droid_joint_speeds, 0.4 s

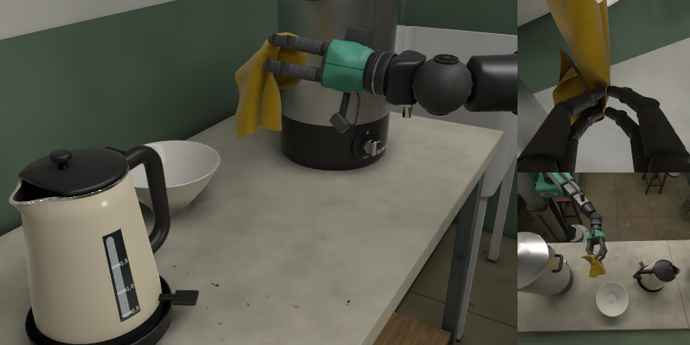R joints 55 82 82 -96 -34 23, 419 -776 275, 2 -100 5, 95 3 31, 0, tips 19 -4 146, 18 12 146, -18 8 147, -18 -7 146. Torso joints 731. Camera 1111 -345 479, -74 -51 -44, -55 83 -3

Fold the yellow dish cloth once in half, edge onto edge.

[0.00, 0.005, 0.005, -0.52, -0.06, 0.24, 1.00, 0.000, 0.000, 0.000, 0.000, 0.000, 0.000, 0.000, 0.000, 0.000, 0.000, 0.000, 0.000, 0.000]
